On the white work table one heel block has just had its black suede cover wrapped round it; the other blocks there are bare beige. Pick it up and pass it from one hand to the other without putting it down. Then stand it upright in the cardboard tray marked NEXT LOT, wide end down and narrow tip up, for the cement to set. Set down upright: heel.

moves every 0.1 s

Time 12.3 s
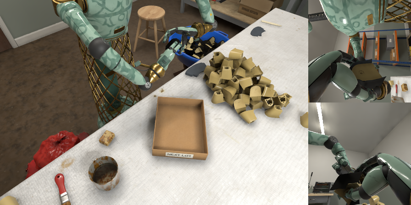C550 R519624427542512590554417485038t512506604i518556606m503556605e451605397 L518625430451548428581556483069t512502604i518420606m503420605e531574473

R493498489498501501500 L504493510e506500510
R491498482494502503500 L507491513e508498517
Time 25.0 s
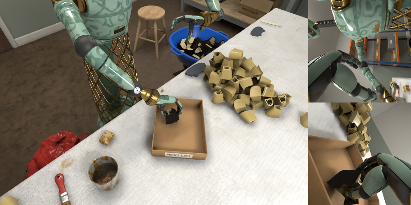C550 R518667372533592477593473524037t513509604i518560605m503555606e443598389 L526618441451548428581556483069t512502604i518420606m503420605e535570486

R499493504503506505500
R498496503501503502500
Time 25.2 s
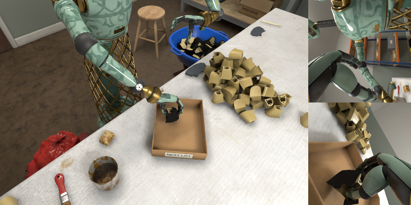C550 R519665373528593478595476518037t513509604i518560605m503555606e443595389 L526618441451548428581556483069t512502604i518420606m503420605e535570486

hold
hold
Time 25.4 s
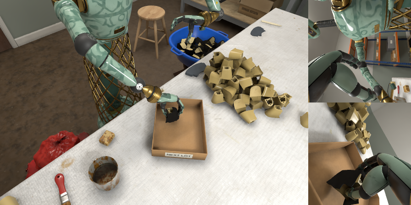C550 R519665373527593477596476517037t513509604i518560605m503555606e443596389 L526618441451548428581556483069t512502604i518420606m503420605e535570486

hold
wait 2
R497500504
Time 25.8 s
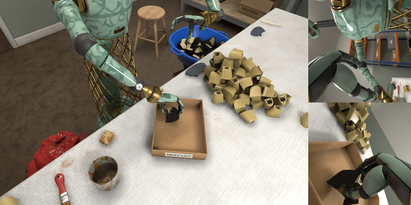C550 R519665373528593477596476517037t513509604i518560605m503555606e443596389 L526618441451548428581556483069t512502604i518420606m503420605e535570486

hold
hold
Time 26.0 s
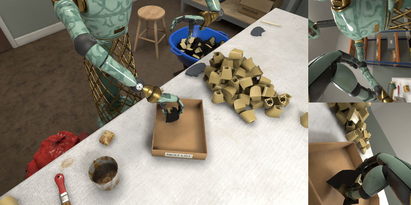C550 R519665373528593477596476517037t513509604i518560605m503555606e443596389 L526618441451548428581556483069t512502604i518420606m503420605e535570486

hold
hold
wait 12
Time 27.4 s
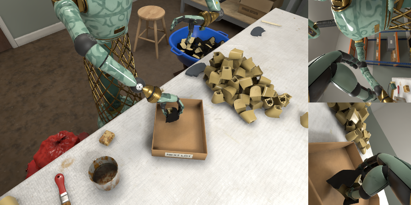C550 R519665373528593477596476517037t513509604i518560605m503555606e443596389 L526618441451548428581556483069t512502604i518420606m503420605e535570486

hold
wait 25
R497507504502500505500
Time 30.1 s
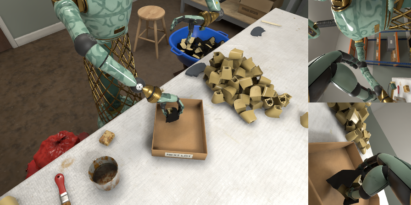C550 R519665373528593477596476517037t513509604i518560605m503555606e443596389 L526618441451548428581556483069t512502604i518420606m503420605e535570486

R498512504504500508500
R500506502502500505500
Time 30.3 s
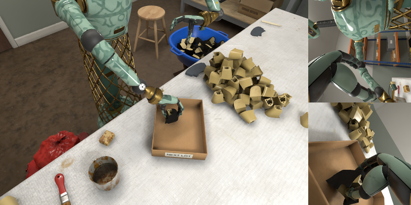C550 R519668373522596480597481517037t513509604i518560605m503555606e450594393 L526618441451548428581556483069t512502604i518420606m503420605e535570486

R498505502
R496505502
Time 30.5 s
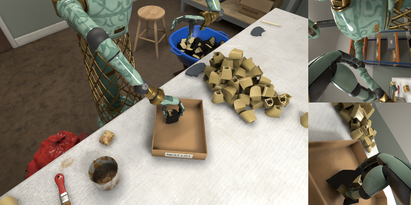C550 R520669373520596481597483517037t513509604i518560605m503555606e452595395 L526618441451548428581557483069t512502604i518420606m503420605e535570486

R495503502
hold
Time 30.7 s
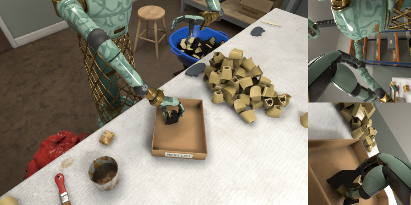C550 R519670373520596481597483517037t513509604i518560605m503555606e452595395 L526618441451548428581556483069t512502604i518420606m503420605e535570486

hold
hold
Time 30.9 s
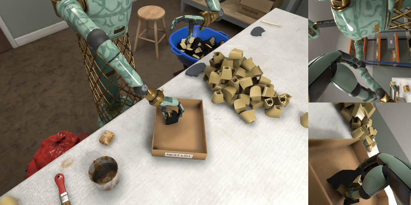C550 R519670373520596481597483517037t513509604i518560605m503555606e452596395 L526618441451548428581556483069t512502604i518420606m503420605e535570486

hold
hold
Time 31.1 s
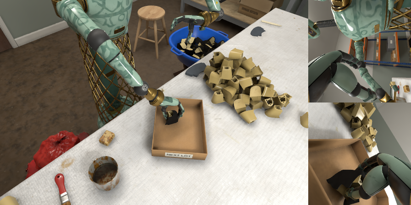C550 R520671373520596480597483517037t513509604i518560605m503555606e452596395 L526618441451548428581556483069t512502604i518420606m503420605e535570486

hold
hold
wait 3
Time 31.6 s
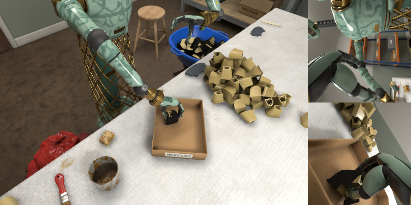C550 R519671373520596480597483517037t513509604i518560605m503555606e452596395 L526618441451548428581556483069t512502604i518420606m503420605e535570486

R495501502501500498500
R494501502502500495500
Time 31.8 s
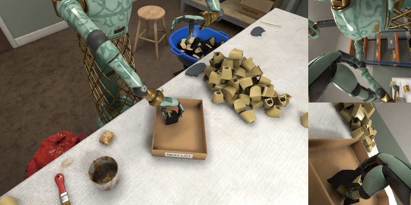C550 R519671373522596481597481517037t513509604i518560605m503555606e451596394 L526618441451548428581556483069t512502604i518420606m503420605e535570486

R494501501502500494500
R494501501502501495500
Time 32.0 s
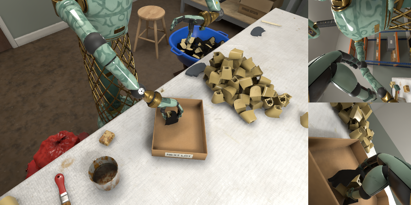C550 R519671373526595483596477517036t512509604i518560605m503555606e449598393 L526618441451548428581556483069t512502604i518420606m503420605e535570486

R495501502502501497500t501508500
hold
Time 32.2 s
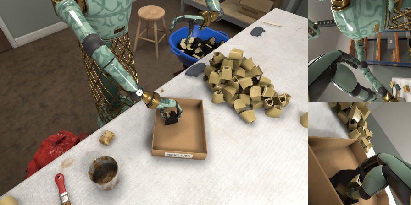C550 R518671373528595484595474515036t512509604i518560605m503555606e448599393 L526618441451548428581556483069t512502604i518420606m503420605e535570486

R498500502
hold
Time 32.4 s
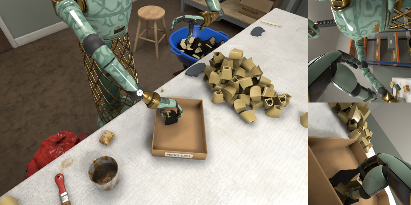C550 R519671373528595484595474515036t512509605i518560605m503554606e448599393 L526618441451548428581556483069t512502604i518420606m503420605e535570486

R497500502m500497499
hold
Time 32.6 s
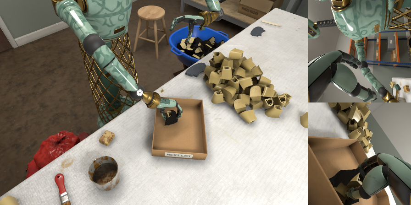C550 R519671373528595484595474516036t512509605i518560605m503554606e448599393 L526618441451548428581556483069t512502604i518420606m503420605e535570486

hold
hold
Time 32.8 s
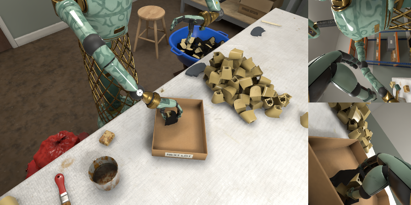C550 R519671373528595484595474515035t512509605i518560605m503554606e448599393 L526618441451548428581556483069t512502604i518420606m503420605e535570486

Rt501506500i500499500m500501500
Rt501500500i500507500m500511500
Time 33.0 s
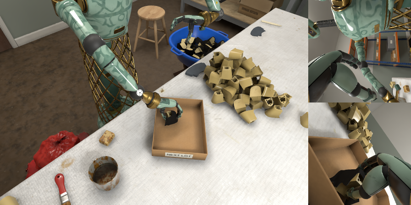C550 R519671373528595484595474515036t512509605i518561605m503555606e448599393 L526618441451548428581556483069t512502604i518420606m503420605e535570486

Rt501496500i500513500m500518500
Rt501494500i500513500m500518500
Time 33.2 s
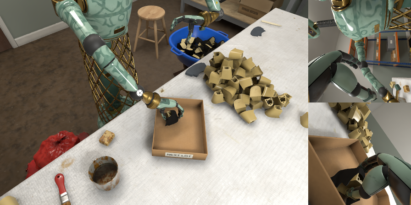C550 R519672373528595484595474515048t513508605i518569606m503567606e448599393 L526618441451548428581556483069t512502604i518420606m503420605e535570486

hold
hold
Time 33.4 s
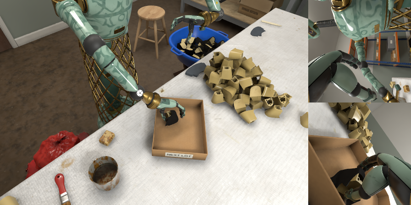C550 R519672373528595484595474515058t513504605i518574605m503574606e448599393 L526618441451548428581556483069t512502604i518420606m503420605e535570486

Rt500499500
hold
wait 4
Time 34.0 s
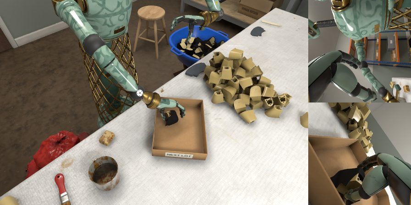C550 R519672373528595484595474515058t513504605i518575605m503575606e448599393 L526618441451548428581556483069t512502604i518420606m503420605e535570486

hold
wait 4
R496488501t500496500i500504500m500504500
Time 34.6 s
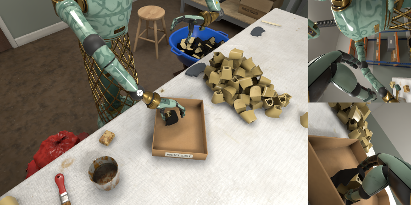C550 R519672373528595484595474515058t513504605i518575605m503575606e448599393 L526618441451548428581556483069t512502604i518420606m503420605e535570486

R496475502
R495465503
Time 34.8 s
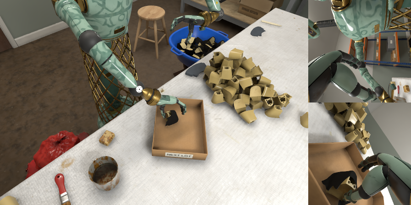C550 R518664373528595484595474515065t513501605i518578606m503578606e447594390 L526618441451548428581556483069t512502604i518420606m503420605e535570486

R494459504
R492457505
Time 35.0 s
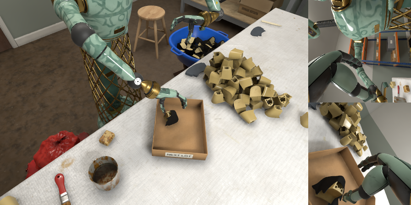C550 R518657373528595484595474515066t513500605i518578606m503578606e443586388 L526618441451548428581556483069t512502604i518420606m503420605e535570486

R491460506
R493476505
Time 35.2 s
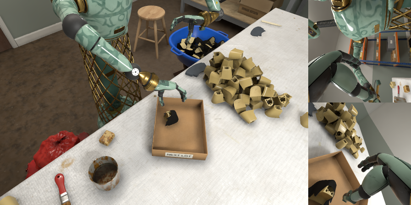C550 R516647374528595484595474515066t513500605i518578606m503578606e440579386 L526618441451548428581556483069t512502604i518420606m503420605e535570486

hold
hold
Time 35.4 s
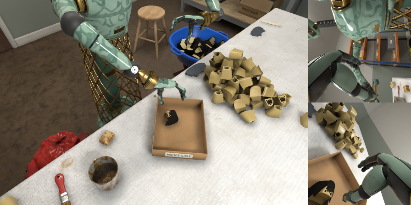C550 R516646374528595484595474515066t513500605i518578606m503578606e439577386 L526618441451548428581556483069t512502604i518420606m503420605e535570486

hold
hold
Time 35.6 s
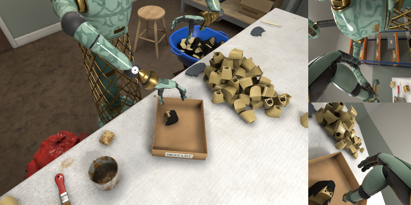C550 R516646374528595484595474515066t513500605i518578606m503578606e440577387 L526618441451548428581557483069t512502604i518420606m503420605e535570486

hold
R498500502
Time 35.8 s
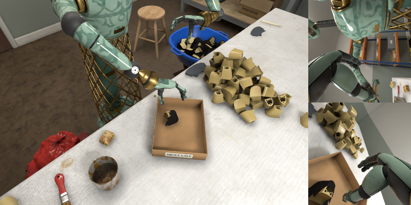C550 R516646374528595484595474515066t513500605i518578606m503578606e439577387 L526618441451548428581556483069t512502604i518420606m503420605e535570486

R499501502
hold
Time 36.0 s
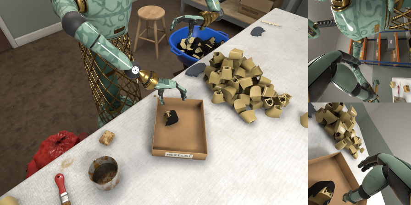C550 R517646374528595484595474515066t513500605i518578606m503578606e440577387 L526618441451548428581556483069t512502604i518420606m503420605e535570486

hold
hold
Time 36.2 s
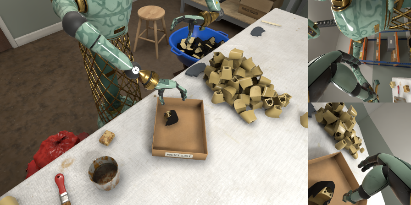C550 R517646374528595484595474515066t513500605i518578606m503578606e440577387 L526618441451548428581556483069t512502604i518420606m503420605e535570486

hold
hold
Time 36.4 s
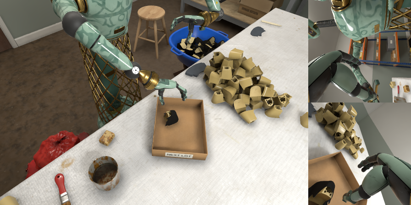C550 R517646374528595484595474515066t513500605i518578606m503578606e440577387 L526618441451548428581556483069t512502604i518420606m503420605e535570486

hold
hold
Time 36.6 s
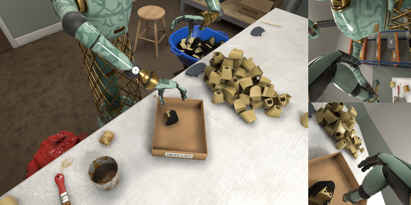C550 R517646374528595484595474515066t513500605i518578606m503578606e440577387 L526618441451548428581556483069t512502604i518420606m503420605e535570486

hold
hold
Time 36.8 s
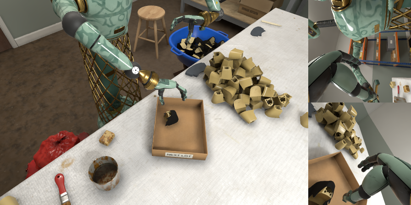C550 R517646374528595484595474515066t513500605i518578606m503578606e440577387 L526618441451548428581556483069t512502604i518420606m503420605e535570486

done
